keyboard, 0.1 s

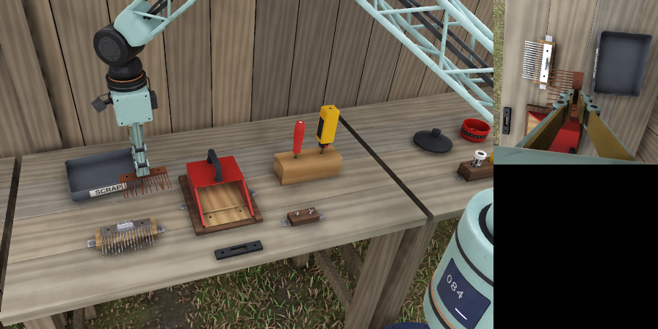R -256 704 888, 2 100 -1, -36 2 93, 11. Base. Camera 825, 2 61 79, 100 -3 0

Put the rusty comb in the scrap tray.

> a18 w14 j1 x11
